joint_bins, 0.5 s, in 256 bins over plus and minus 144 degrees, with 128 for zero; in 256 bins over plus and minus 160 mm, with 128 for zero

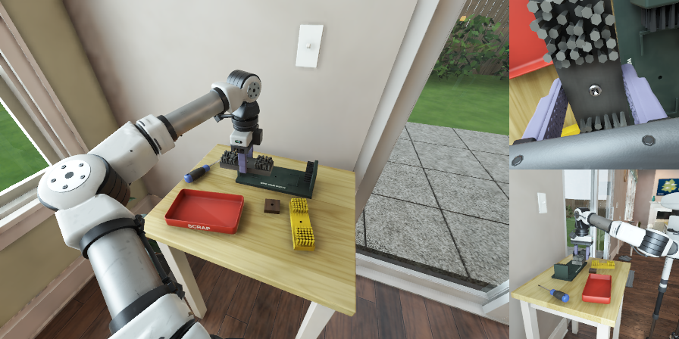R joints -35 104 78 93 75 100 59, 746 -121 130, 1 -1 -100, 87 -50 1, 51. Torso joints 499. Base. Head -14 38. Camera 254 -21 503, 76 -19 -62, -25 -97 0

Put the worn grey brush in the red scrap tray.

111 125 127 141 129 126 132 96 128 128 128 128 128 128
